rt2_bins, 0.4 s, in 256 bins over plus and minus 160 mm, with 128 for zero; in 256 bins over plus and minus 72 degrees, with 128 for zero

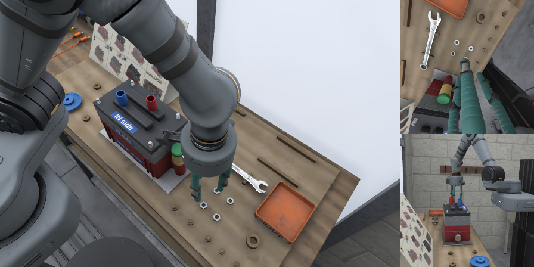R 371 -215 992, 1 -2 -100, -40 -92 1, 53. Base. Camera 155 -365 1560, 46 37 -81, 65 -76 2

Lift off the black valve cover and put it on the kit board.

0 133 183 172 128 128 98 117 128 128 128
